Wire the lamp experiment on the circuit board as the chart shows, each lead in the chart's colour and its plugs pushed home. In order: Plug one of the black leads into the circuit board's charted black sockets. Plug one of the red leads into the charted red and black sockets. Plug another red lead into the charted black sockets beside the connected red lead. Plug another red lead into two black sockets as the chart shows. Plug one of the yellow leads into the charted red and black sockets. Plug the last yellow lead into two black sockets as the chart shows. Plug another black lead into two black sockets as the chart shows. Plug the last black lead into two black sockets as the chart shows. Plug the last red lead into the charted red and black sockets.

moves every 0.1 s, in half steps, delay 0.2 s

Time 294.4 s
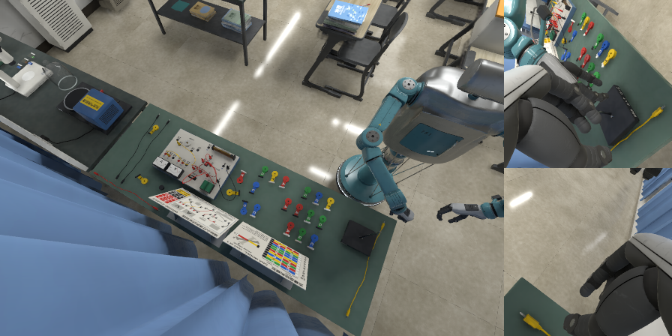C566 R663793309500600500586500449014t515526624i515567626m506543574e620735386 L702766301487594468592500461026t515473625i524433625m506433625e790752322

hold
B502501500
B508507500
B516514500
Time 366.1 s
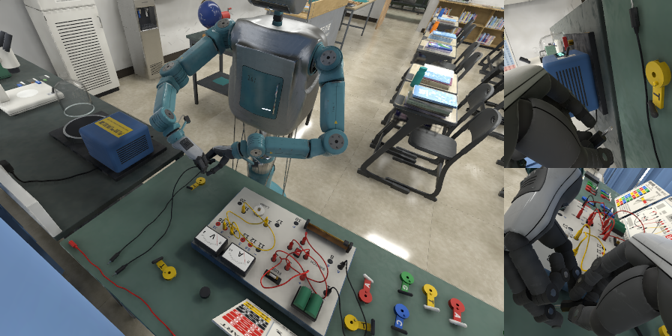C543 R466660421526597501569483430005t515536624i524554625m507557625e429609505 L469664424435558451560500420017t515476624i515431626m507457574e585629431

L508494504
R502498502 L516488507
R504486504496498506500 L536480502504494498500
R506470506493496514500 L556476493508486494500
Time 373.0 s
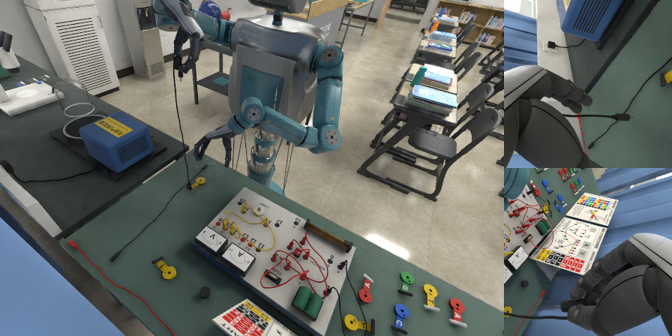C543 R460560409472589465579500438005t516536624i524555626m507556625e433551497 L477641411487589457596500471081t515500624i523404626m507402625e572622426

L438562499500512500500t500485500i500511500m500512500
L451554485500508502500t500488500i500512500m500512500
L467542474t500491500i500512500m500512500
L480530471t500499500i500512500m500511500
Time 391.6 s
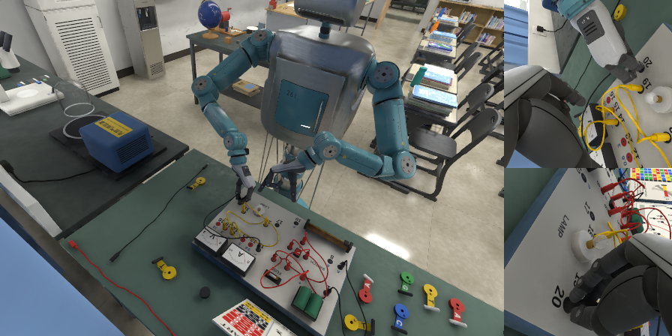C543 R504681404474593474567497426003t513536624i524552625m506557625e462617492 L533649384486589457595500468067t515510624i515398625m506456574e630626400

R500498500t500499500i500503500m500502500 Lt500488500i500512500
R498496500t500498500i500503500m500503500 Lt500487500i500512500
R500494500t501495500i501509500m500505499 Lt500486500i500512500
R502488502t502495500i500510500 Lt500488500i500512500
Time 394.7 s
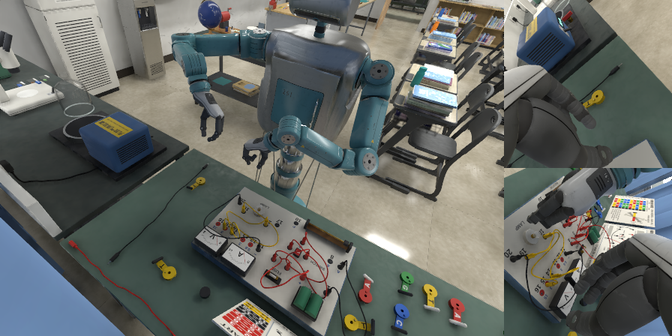C543 R471620421479594473579500438018t515530624i523564625m507563625e438582515 L512647418499600500589501454014t515474625i515433626m506456574e598626405

B497440501
B497438500
B497439500
B498442500
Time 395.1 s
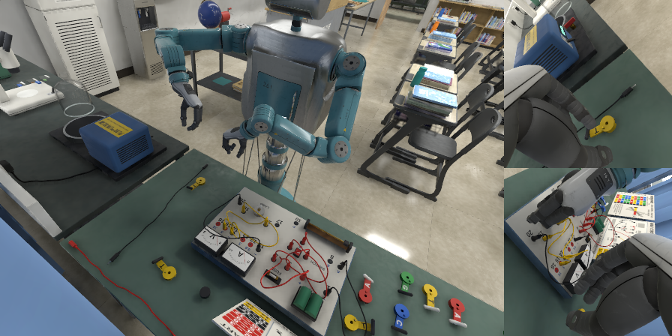C543 R451621436479594473579500438018t515530624i523564625m507563625e418582529 L492647433500600500589500454014t515474625i515433626m506456574e578626419

B498448500
B498457500
B499467501
B499477501
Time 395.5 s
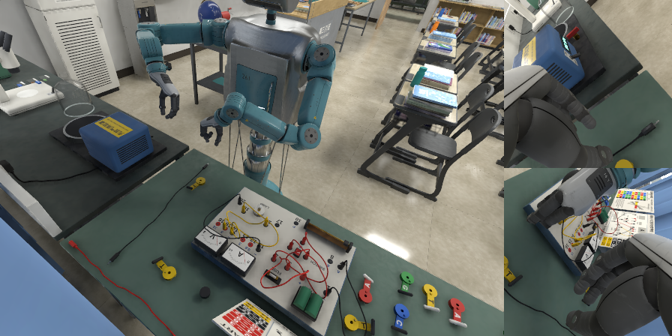C543 R429621451479594473579500438018t515530624i523564625m507563625e397582544 L471647448500600500589500454014t515474625i515433626m506456574e557626434

B499489500
hold
hold
hold
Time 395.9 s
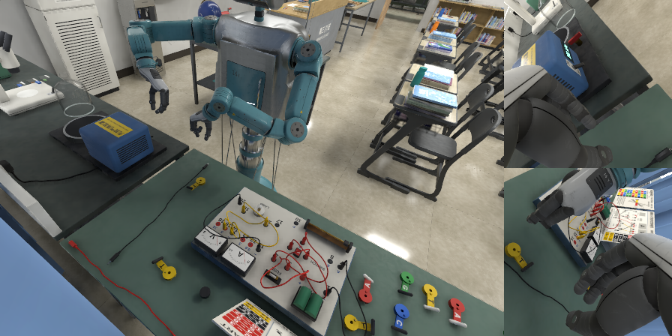C543 R420621458479594473579499438018t515530624i523564625m507563625e388582550 L462647455500600500589500454014t515474625i515433626m506456574e548626441

hold
hold
hold
hold
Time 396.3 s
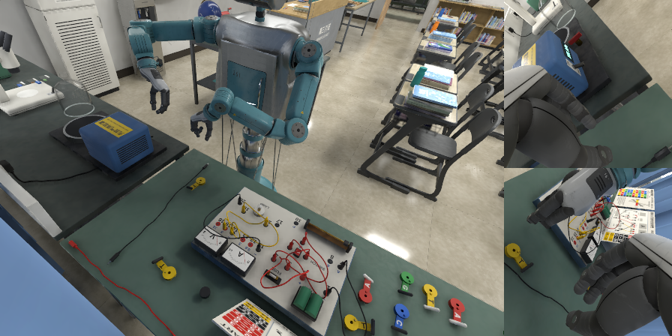C543 R421621457479594473579500438018t515530624i523564625m507563625e388582550 L462647454500600500589500454014t515474625i515433626m506456574e548626441

L500516502t500498500i500501500
L500536506t500494499i500505499m500500499
L500568508t500497500i500503500m500500501
L497594510t500496499i500504499m500500499
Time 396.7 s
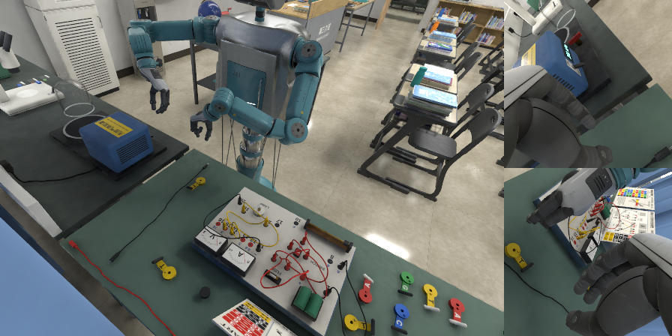C543 R421621457479594473579500438018t515530624i523564625m507563625e388582550 L462648454500600500589500454014t515473625i515433626m506456574e549626441

L497610514t500501500i500499500m500500501
L497612514i500499500
L499602510
L502586506
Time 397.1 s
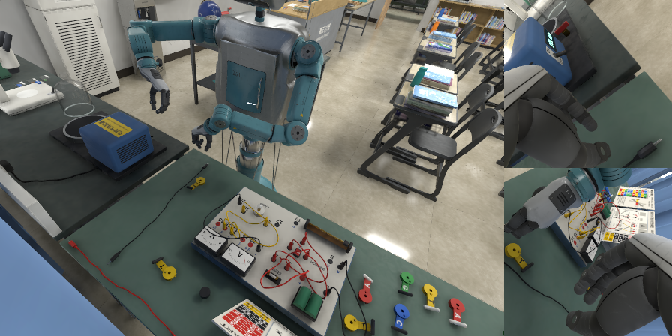C543 R421621457479594473579500438018t515530624i523564625m507563625e388582550 L462667457500600500589500454007t515469624i515437625m506456574e552632447

L500558502
L500534500
L500514500
hold
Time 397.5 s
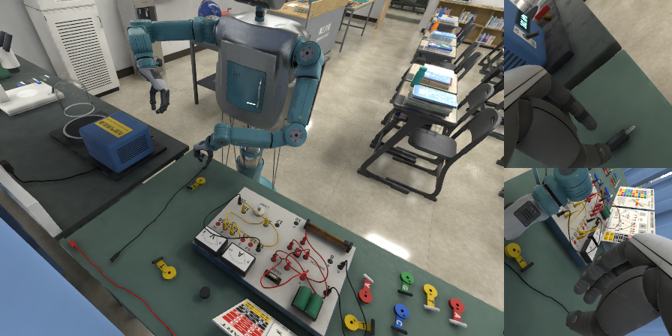C543 R421621457479594473579500438018t515530624i523564625m507563625e388582550 L462685458500600500589500454010t515471624i515436625m506456575e553637452

L500500500
hold
L500502502
L504506508500498500500
L507512514
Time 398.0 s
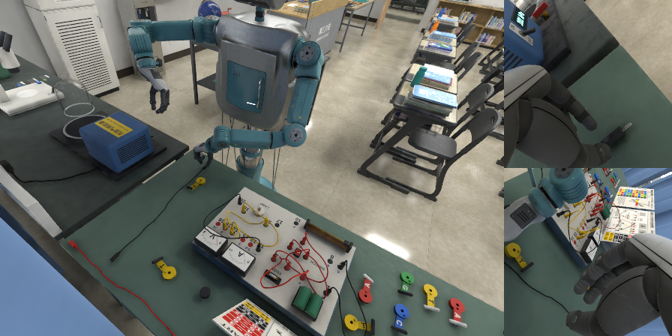C543 R421621457479594473579500438018t515530624i523564625m507563625e388582550 L462687458500600500589500454010t515471624i515435625m506456575e553638453

L509514517
L507516514
L505516510
L502512502
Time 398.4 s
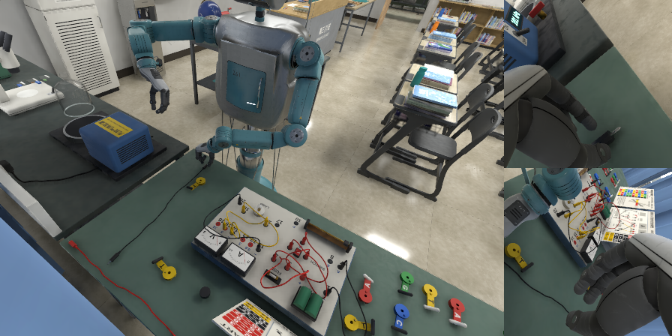C543 R421621457479594473579500438018t515530624i523564625m507563625e388582550 L463690461500600500589500455010t515471624i515435625m506456575e554639454

L500508500
hold
L500502500
hold
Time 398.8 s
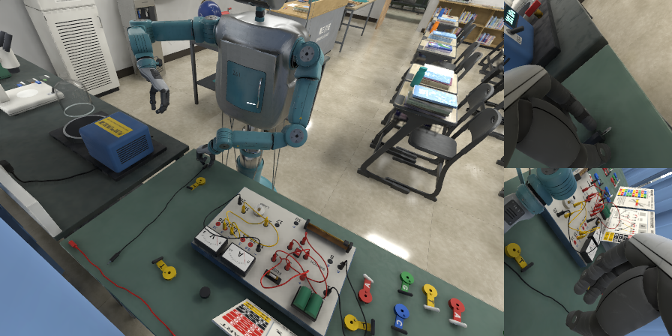C543 R421621457479594473579500438018t515530624i523564625m507563625e388582550 L464692462500600500589500455010t515471624i515435625m506456575e555640455

hold
L500504500t500498500i500502500
L500506500t500496500i500504500
L500506500i500504500
L502510500t500496500i501505500
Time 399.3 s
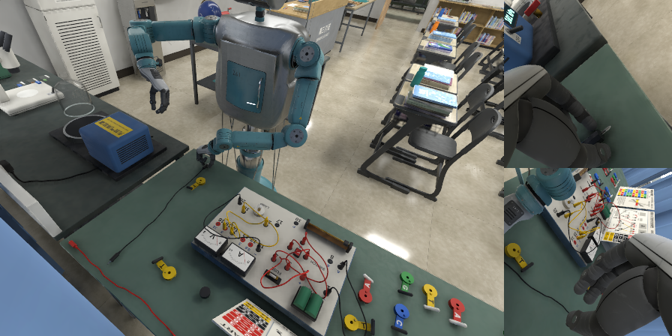C543 R421621457479594473579500438018t515530624i523564625m507563625e388582550 L463693462499600500589501455009t515470624i515436625m506456575e555640455

L502512498t500496500i501505500
L504514498i501505500
Lt500496500i501506500
Lt499500500i500505500
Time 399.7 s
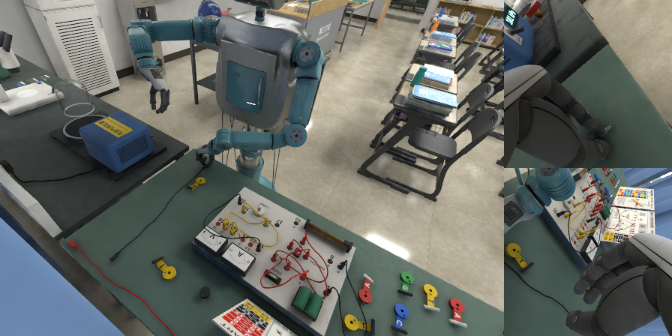C543 R421620457479594473579500438018t515530624i523564625m507563625e388582550 L463692462499600500589501455003t515466624i516439626m506456575e554640456

Lt500497499i500505498m500500499
Lt500495498i501506497m500500497
Lt501492498i501507497
Li501508498m500500497
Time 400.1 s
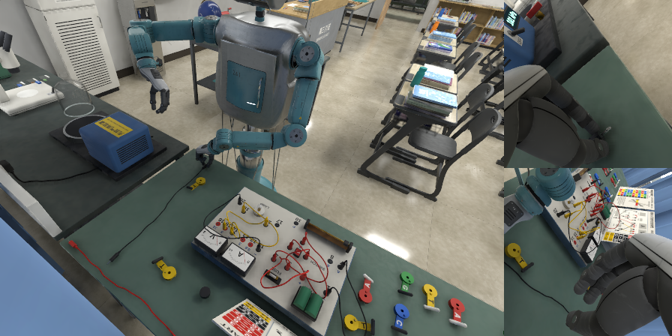C543 R421621458479594473579500438018t515530624i523564625m507563625e388582550 L463692462498600501589502455002t515466624i516441626m506456574e554640456

R500502498t501496501i500503501m500504500 Lm500500497
R504506492504500496500 L506510498m500500497
R513516481509500490500t500497500 L506504498
R526530465513502481500 L504492496496500498500m500500497
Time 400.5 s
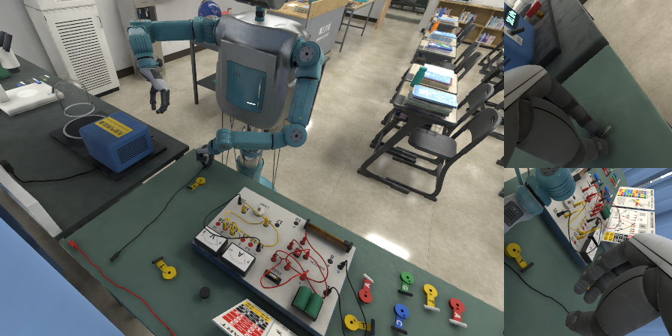C543 R421621457479594473579500438021t515529625i523565625m507565625e388582550 L463692462498600500589502455001t515465624i516442626m506456570e554640456

R539542450519504473500 L500478494494502502500
R547552438526504467500 L493464486487508511500
R552560433528504463500 L489458475477514519500
R549558437526504465500 L488456467469518526500
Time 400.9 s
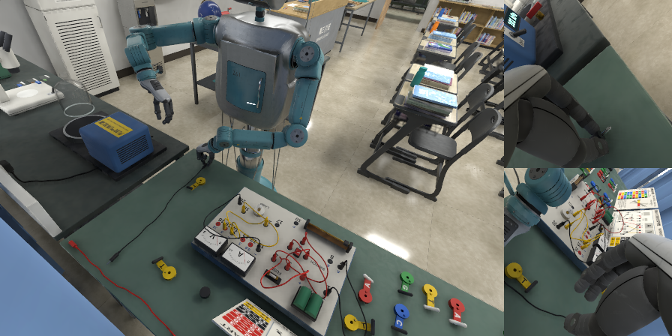C543 R428628449495599485577495437025t515527624i523567626m507567625e391586540 L463689461497600497589501454001t515465624i516442626m507456567e555639455

R543550444522504471500 L484456463462522532500
R530534462515502479500 L482456459460522534500
R517522477509502486500 L482454457460522534500
R507510488 L482456457458524534500
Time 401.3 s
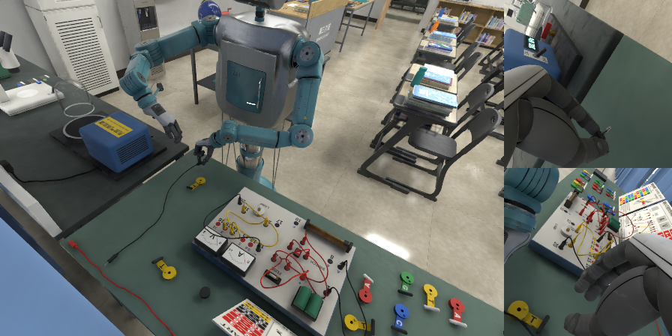C543 R440640437519598504574489433025t515527624i523567626m507567625e401594521 L459679453475593475580505441001t515465624i516442626m507456567e559637451

L482458457460524534500
R500500500 L482462459464522532500
L484466463466518528500
L489476473475512521500
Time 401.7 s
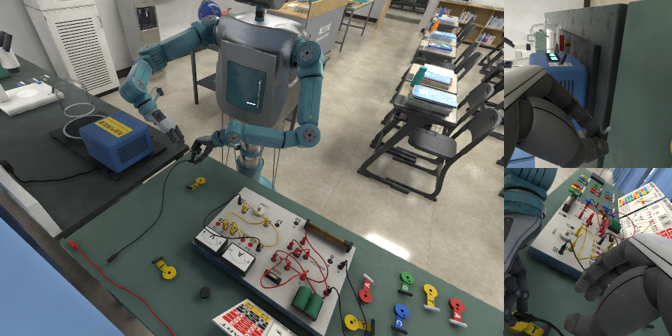C543 R441642435523597506573487432025t515527624i523567626m507567625e405596517 L454669442448573456567504426001t515465624i516442626m507456567e565634447

L495486484485508511500
L498494492494504506500
hold
L500500500
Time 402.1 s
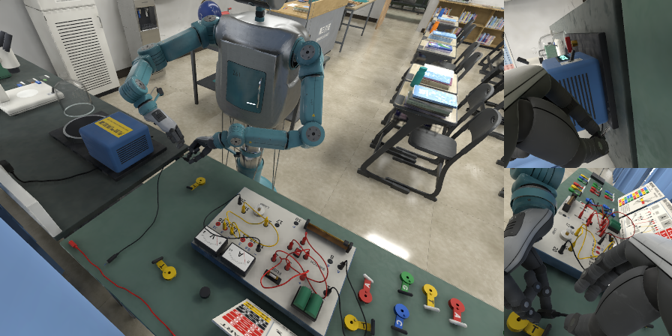C543 R441642435523597506573487432025t515527624i523567626m507567625e405596517 L452664437435557450561500420001t515465624i516442626m507456567e567630443

hold
hold
R506510498
R510524497e506508496
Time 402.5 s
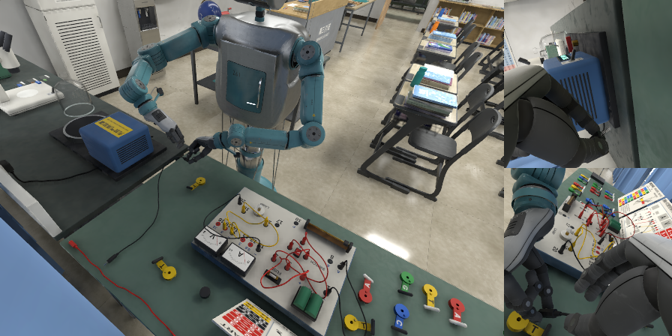C543 R441642435523597506573487432025t515527624i523567626m507567625e405596517 L452664437435557450560500420001t515465624i516442626m507456567e567630443

R518544495e510516495
R522558493498500500500e516526493
R520562495e518530495
R516554497
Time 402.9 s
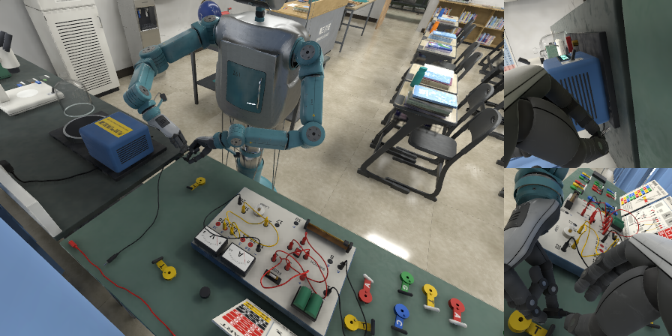C543 R444649434523597506573487433025t515527624i523567626m507567625e407598516 L452664437435557450560500420001t515465624i516442626m507456567e567630443

R510540499
R504522498
R500508498
R500502500
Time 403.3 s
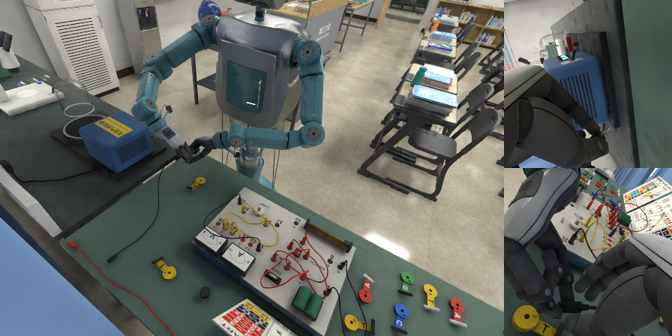C543 R447659434523597506573487433025t515527624i523567626m507567625e410604515 L452664437435557450561500420001t515465624i516442626m507456567e567630443

hold
hold
R502502502t500503500i500496500m500497500
R504506504t500506500i500494500m500495500
Ri500494500m500495500
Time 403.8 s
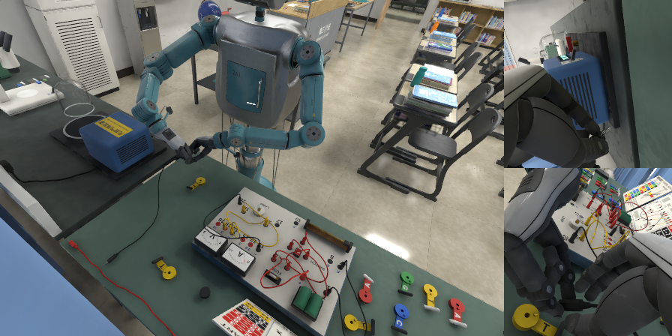C543 R447660434523597505573487433025t515527624i523567626m507567625e411605515 L452664437435557450560500420001t515465624i516442626m507456567e567630443

R500504504t500505500i500492499m500494500
Rt500504500i500492499m500494500
Rt500504500i500493499m500494500
Rt500504500i500495500m500494500
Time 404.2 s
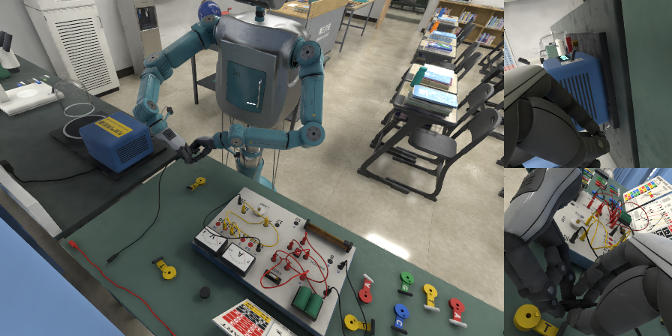C543 R447660434523597505573487433012t515533624i523560626m507561626e411605515 L452664437435557450561500420001t517465624i516442626m507456567e567630443

Rt500501499i500499499m500498499
Rt501505498i500498499m499498498
Rt501510497i499497498m499496497 Lt498494499m500500499
Rt501511497i499496499
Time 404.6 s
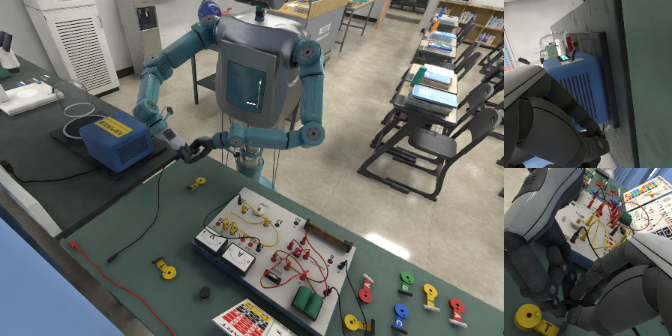C543 R448660434523597505573487433008t515534625i524556625m507557626e410605515 L452664437435557450560500420001t516465624i516442626m507456567e567630443

Rm500495498
Ri499495498 L500500500
hold
Ri499495498 Lt500495498i501505498
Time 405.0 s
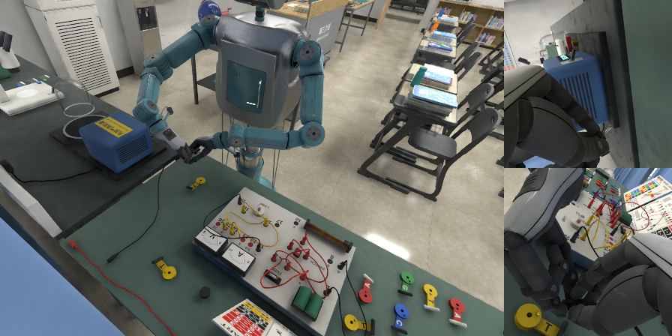C543 R447660434523597505573487433006t515536624i524556625m506557625e410605515 L452664437435557450561500420001t515465625i516442626m507456566e567630443

Lt500498500i500502500
Lt500501500i500499500
Lt500502500i500499500
Lt500502500i500498500
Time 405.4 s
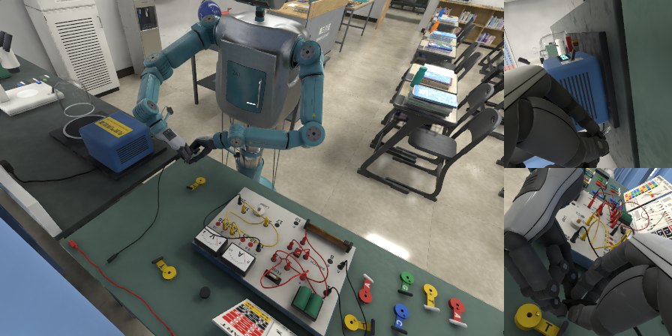C543 R447660434523597506573487433005t515536624i524556625m507557625e410605515 L452664437435557450561500420002t515466625i516441626m507456566e567630443

Lt500503500i500497500
Lt500505500i499495500m500500501
Lt500509499i499491499m500500502
hold
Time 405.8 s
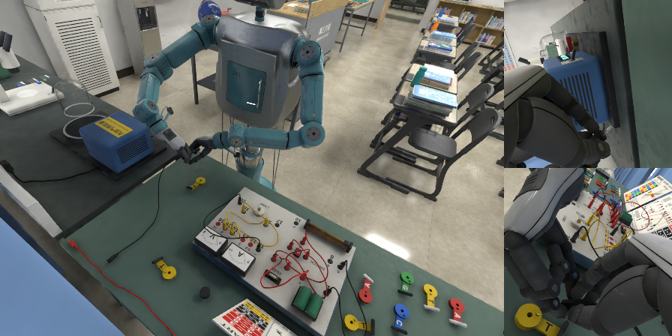C543 R448660434523597506573487433005t515536624i524556625m507557625e411605515 L452664437435557450561500420005t515468625i516439626m507456566e567630443

Lm500500502
Lt500502500m500500502
Lm500500502
Lm500500502
